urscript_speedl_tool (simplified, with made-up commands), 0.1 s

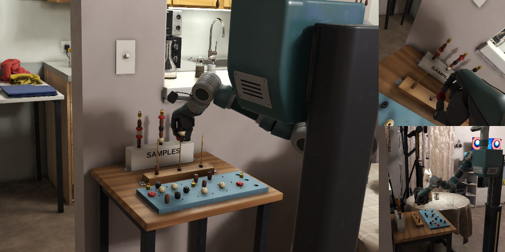R -8 426 1383, -2 100 4, -51 -5 86, 8, tips 18 30 107, 18 62 108, 6 44 64, -10 42 57, -22 41 52. Base. Camera 574, 1 26 96, 100 -5 0

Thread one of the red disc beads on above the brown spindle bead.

speedl(in_tool([0.133, 0.095, -0.041, 0.00, 0.00, 0.00]), a=5)
rq_move(255)
set_thumb([0.000, 0.000, 0.000])
set_index([0.000, 0.000, 0.000])
set_middle([0.000, 0.000, 0.000])
set_ring([0.000, 0.000, 0.000])
set_little([0.000, 0.000, 0.000])
set_base([0.000, 0.000, 0.00])
